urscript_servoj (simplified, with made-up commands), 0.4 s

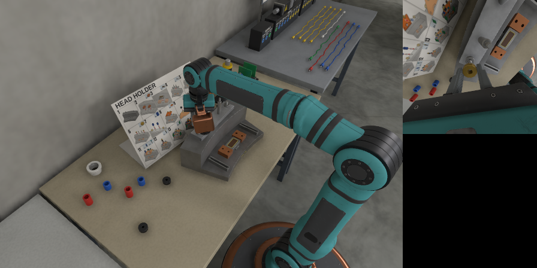R joints -25 -7 105 0 82 -139, 535 219 196, 0 1 -100, -29 -96 0, 31. Base. Camera -211 488 949, 65 -24 -72, -35 -94 1
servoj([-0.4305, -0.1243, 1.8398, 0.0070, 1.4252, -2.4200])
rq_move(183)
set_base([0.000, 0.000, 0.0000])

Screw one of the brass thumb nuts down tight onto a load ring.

servoj([-0.4267, -0.1232, 1.8526, 0.0052, 1.4081, -2.4302])
rq_move(205)
set_base([0.000, 0.000, -0.0003])
